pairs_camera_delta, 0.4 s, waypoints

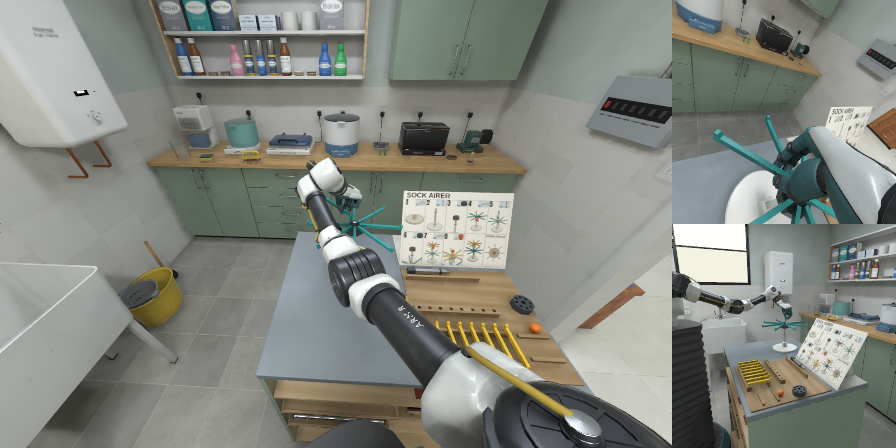R 30 -52 820, -7 71 70, 76 -42 50, 4, tips 15 37 125, 24 55 126, 6 55 126, -10 42 57, -21 42 52. Base. Camera 692, 0 -80 -60

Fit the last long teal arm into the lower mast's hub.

position x=+0 y=+1 z=+1 rotation rx=+0.2 ry=+0.0 rz=+0.1 grip=-4 thumb thumb_x=+1 thumb_y=+10 thumb_z=-3 index index_x=-1 index_y=-5 index_z=-2 middle middle_x=+0 middle_y=-4 middle_z=-2 ring ring_x=+0 ring_y=+0 ring_z=+0 little little_x=+0 little_y=+0 little_z=+0 | base forward=+0 left=+0 turn_left=+0.0
